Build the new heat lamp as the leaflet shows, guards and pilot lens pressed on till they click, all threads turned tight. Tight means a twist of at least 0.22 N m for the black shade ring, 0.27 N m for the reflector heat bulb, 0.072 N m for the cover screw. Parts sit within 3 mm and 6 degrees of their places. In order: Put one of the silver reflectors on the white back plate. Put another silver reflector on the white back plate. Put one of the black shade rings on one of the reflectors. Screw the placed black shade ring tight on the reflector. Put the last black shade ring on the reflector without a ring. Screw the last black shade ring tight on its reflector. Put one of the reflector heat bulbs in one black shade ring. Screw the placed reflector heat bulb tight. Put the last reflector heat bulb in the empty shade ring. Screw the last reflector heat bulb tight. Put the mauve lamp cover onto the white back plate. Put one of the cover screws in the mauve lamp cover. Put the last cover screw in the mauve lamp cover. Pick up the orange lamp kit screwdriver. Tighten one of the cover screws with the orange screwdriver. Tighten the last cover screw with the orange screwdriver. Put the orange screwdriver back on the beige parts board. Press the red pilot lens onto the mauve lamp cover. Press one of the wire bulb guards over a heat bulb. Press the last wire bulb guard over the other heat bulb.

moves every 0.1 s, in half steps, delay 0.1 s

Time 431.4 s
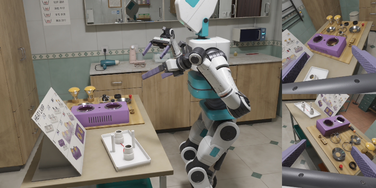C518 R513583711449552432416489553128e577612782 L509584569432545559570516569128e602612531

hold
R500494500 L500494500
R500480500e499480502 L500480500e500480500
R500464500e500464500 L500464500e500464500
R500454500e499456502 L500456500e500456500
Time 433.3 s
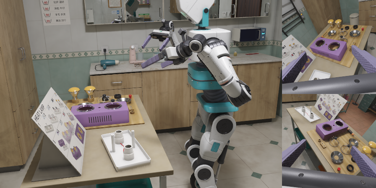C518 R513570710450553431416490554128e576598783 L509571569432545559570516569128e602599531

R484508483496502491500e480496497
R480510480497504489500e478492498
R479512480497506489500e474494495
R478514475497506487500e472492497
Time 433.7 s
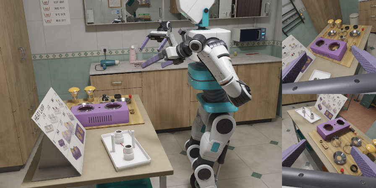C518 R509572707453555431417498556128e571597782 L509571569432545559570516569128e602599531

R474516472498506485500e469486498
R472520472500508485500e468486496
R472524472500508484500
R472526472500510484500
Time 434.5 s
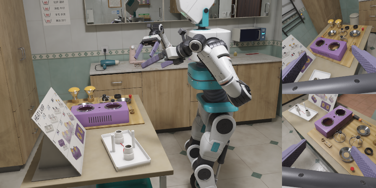C518 R496583694459568439428518567128e555588780 L509571569432545558570516569128e602599531

R474540483507516488500e474472497
R472542488509518488500e476470498
R472544495511518489500e476466498
R473544499511520490500e480466499
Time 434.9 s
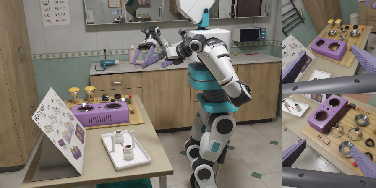C518 R491592691459575448438519576128e550583779 L509571569432545559570516569128e602599531

R474542505512520493500e480466497
R474540512512520495500e484468498
R475540516512520495500e486470498
R476536520511518497500e490472499
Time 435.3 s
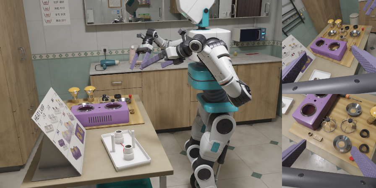C518 R484602692457583463454515587128e545574778 L509571569432545559570516569128e602599531

R477532523511518499500e492470500
R479530525511518499500e492470500
R481526526510516501500e492474498
R483524524510514501500e492478498
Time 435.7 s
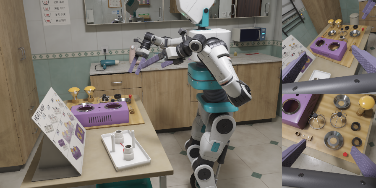C518 R479610697454586477466508594128e543568778 L509571569432545559570516569128e602599531

R485520525508512500500e496482499
R488514522506510502500e497484497
R491512518506508502500e498486499
R492508514504506501500e500492500
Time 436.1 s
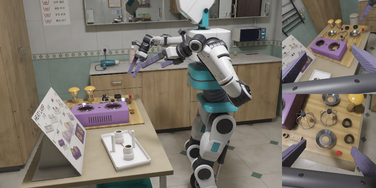C518 R476613702452587485474502597128e542565778 L509571569432545559570516569128e602599531

R495504509502504501500e500494500
R499504504
hold
hold
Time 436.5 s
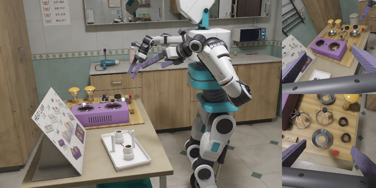C518 R475615704451587489477500597128e542564778 L509571569432545559570516569128e602599531

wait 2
R500500500 L499502502
L497504505502500499500
L491504510503500497500e490502499
L488506513503500495500e484504500
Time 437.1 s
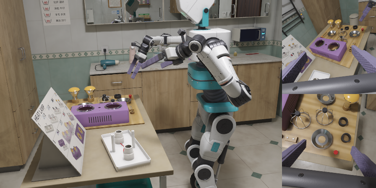C518 R475615704451587489477500597128e542564778 L508571570433545559571514569128e601599531

L485508517506500493500e482504499
L485510519506500491500e479504501
L481512524506500491500e475504502
L480514530509502490500e473504501
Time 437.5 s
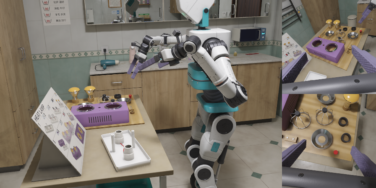C518 R475615704451587489477500597128e542564778 L504574575436546561571507570128e596600531

L479514534509502488500e468504502
L476514537507500488500e467502501
L475516541506500487500e464502503
L475516545506500485500e460500502
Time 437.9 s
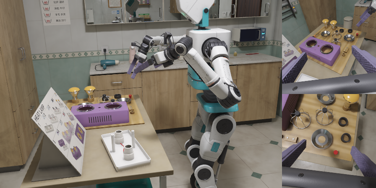C518 R475615704451587489477500597128e542564778 L499577583441549565572495569128e588600531

L475518547506500485500e460498504
L476518551504500485500e458496503
L477520554504500485500e455494505
L477522554502498484500e455492505
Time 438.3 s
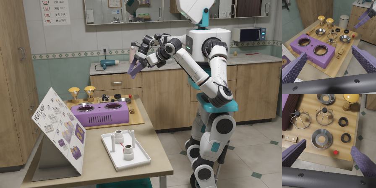C518 R475615704451587489477500597128e542564778 L494581595448553567571484569128e579599532

L480522553500496484500e453486504
L482522553498496483500
L482526551496496484500
L483528547494496484500e458476503
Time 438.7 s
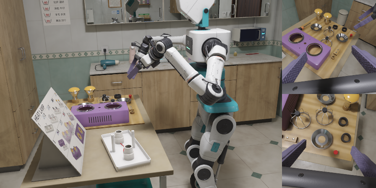C518 R475615704451587489477500597128e542564778 L490586605453560564567477571128e571596532

L486528544494494484500e460470502
L487530540492492485500e462470502
L489532534491492487500e464470505
L490532528489490489500e469466500
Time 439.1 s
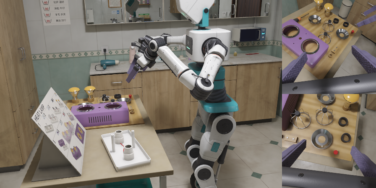C518 R475615704451587489477500597128e542564778 L486594615458571557559474576128e559588533

L490532522488488491500e471464500
L490532514488488493500e472464503
L490532508488486493500e474464503
L489532501487486494500e479460501
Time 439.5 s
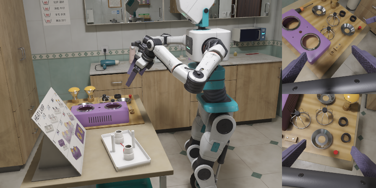C518 R475615704451587489477500597128e542564778 L484600619458578547551477583128e554582534

L489530495486486496500e481462503
L489528489486484496500e483464502
L489526487488484497500e488464499
L488524482488486499500e490464499
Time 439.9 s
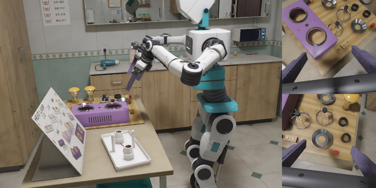C518 R475615704451587489477500597128e542564778 L482607617456584533540485591128e549574534

L489520478488486499500e492466498
L491518479490486499500e494470498
L492516477491488502500e495474503
L492514477491488502500e495480503
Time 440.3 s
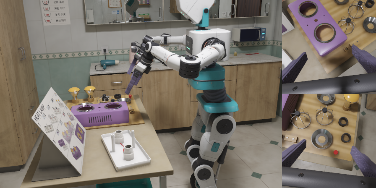C518 R475615704451587489477500597128e542564778 L479612612453586520528493596128e547565534

L492512477492490500500e495482503
L493510481494492500500e498480499
L494506484496492501500e498482501
L497504487496494501500e501490498
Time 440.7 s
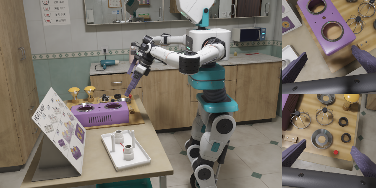C518 R475615704451587489477500597128e542564778 L477614608452587512521498598128e547561534

L496504491496496501500e498490499
L498504493
hold
hold
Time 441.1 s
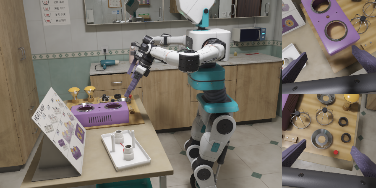C518 R475615704451587488477500597128e542564778 L477615606451587510519500598128e547560534

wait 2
B500500503
B500500510
B500500518
B500500526
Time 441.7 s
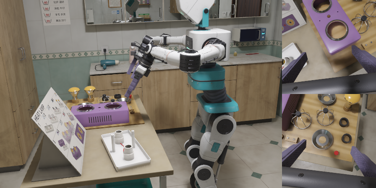C518 R474615701452587487475500597128e539564776 L478615604451587509518500598128e550560533

L501500498 B500500534
B500500541
R501500498 L501500498500498500500 B500500548
B500500554
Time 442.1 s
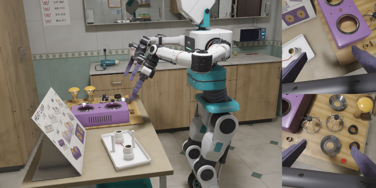C518 R471615689453587483466500594128e529564770 L484615592450587504508500600128e561560528

R499500498 B500500560
B500500565
L502500499 B500500570
B500500574
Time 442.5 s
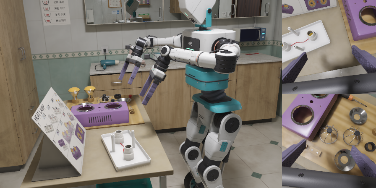C518 R467615664457587475450500586128e509564754 L498615571450587494489500599128e585560523

B500500576
B500500578
B500500580
B500500581
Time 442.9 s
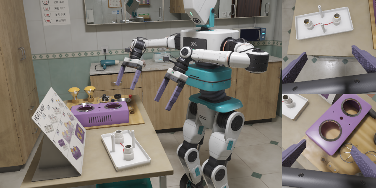C518 R469615631464587465431500572128e489564729 L521615548453587483466500594128e618560522

B500500581
B500500580
B500500578
B500500575
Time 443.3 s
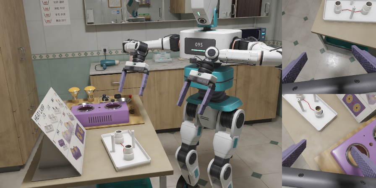C518 R480615598474587458415500553128e475564698 L551615531459587472444500583128e651560530

B500500571
B500500567
B500500562
B500500557
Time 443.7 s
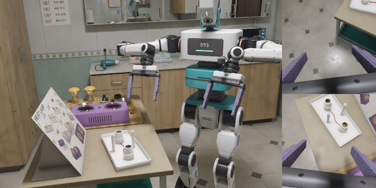C518 R496615572484587453405500533128e469564669 L580615523466587463427500568128e678560543

L498500499 B500500551
B500500544
R499500502 B500500537
B500500529
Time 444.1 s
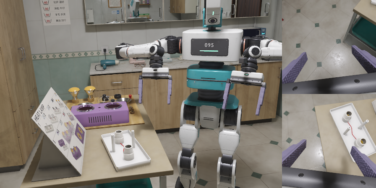C518 R513615555492587451401500516128e469564643 L604615520473587458416500554128e698560559

B500500521
L498500499 B500500514
R498500501
L498500501 B506500501
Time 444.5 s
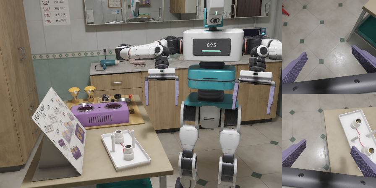C518 R518615550495587450400500510128e470564637 L612615521475587457413500549128e702560563

B517500499
B529500500
B541500500
B550500500
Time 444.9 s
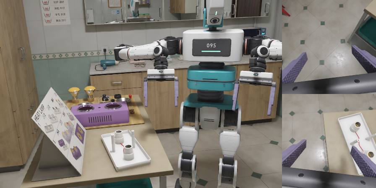C518 R516615542495586450400500510128e466564626 L609615512476587456413500549128e698560552

B557500499
B560500499
B561500499
B560500500
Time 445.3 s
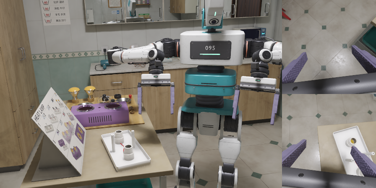C518 R508615517495587450401500510128e458564602 L601615488476587457413500549128e690560527

B556500500
B549500499
B540500499
B530500500
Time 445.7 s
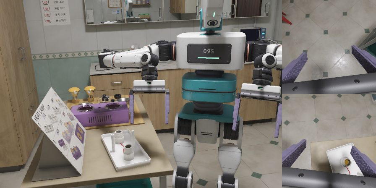C518 R500615494495587451401500510128e451564581 L593615465476587457413500550128e683560505

B517500500
B506500499
L501496502 B500500494
B499500485
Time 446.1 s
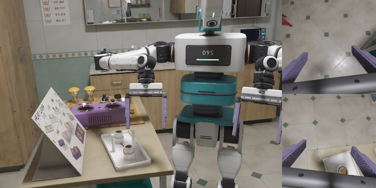C518 R498615489495587450401500510128e450564577 L591615459475587457413500550128e681560500

B499500474
L498500499500502500500 B500500465
R498500501 L498500501 B501500457
B501500450
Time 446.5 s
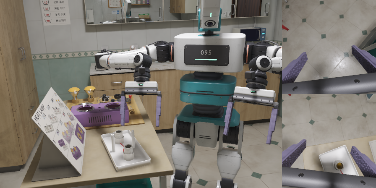C518 R491615496491587451402500518128e449564587 L581615459472587459417500556128e675560494

R498500501500502500500 B501500442
R499500502 B500500436
L498500501 B500500431
B500500427
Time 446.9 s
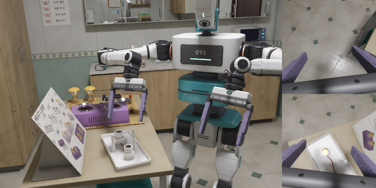C518 R474615514482587453406500535128e449564610 L557615461465587464429500570128e655560480

B500500424
R499500502 B500500422
R499500502 B500500421
B500500422
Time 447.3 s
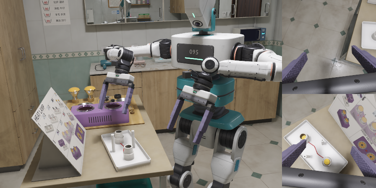C518 R456615546471587459419500559128e460564649 L522615473457587475450500586128e618560464

B500500424
B500500427
B500500431
B500500436
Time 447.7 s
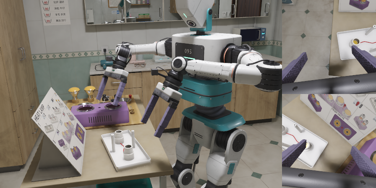C518 R448615577462587467435500576128e475564676 L496615491452587485471500596128e587560460

B500500442
R501500498 B500500449
B500500457
L501500498 B500500465
